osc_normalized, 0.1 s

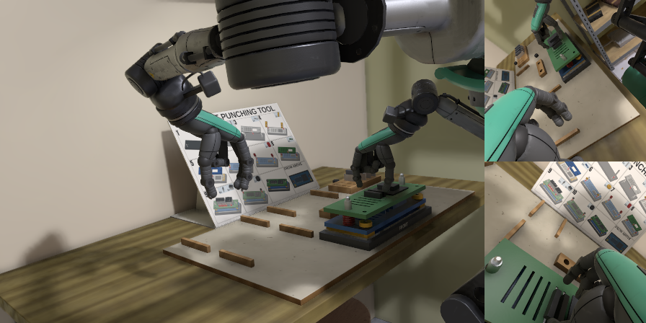R 376 -90 914, 5 1 -100, 100 -1 5, 32, tips 15 15 124, 15 80 125, 6 44 73, -10 40 64, -22 40 56. L 407 313 1001, 0 0 -100, 0 100 0, 48, tips 15 -15 124, 23 -78 125, 7 -78 126, -10 -40 66, -21 -39 59. Base. Camera -152 800 1178, 71 -67 -18, -70 -71 -9

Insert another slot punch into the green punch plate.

[0.071, -0.088, 0.023, -0.007, 0.000, -0.001, 0.32, 0.000, 0.000, 0.000, 0.000, 0.000, 0.000, 0.000, 0.000, 0.000, 0.000, 0.000, 0.000, -0.001, 0.000, 0.007, 0.000, 0.000, 0.000, 0.000, 0.000, 0.000, -0.01, 0.000, 0.000, 0.000, 0.000, 0.000, 0.000, 0.000, 0.000, 0.000, 0.000, 0.000, 0.000, 0.000, 0.000, 0.000, 0.000, 0.000, 0.000]
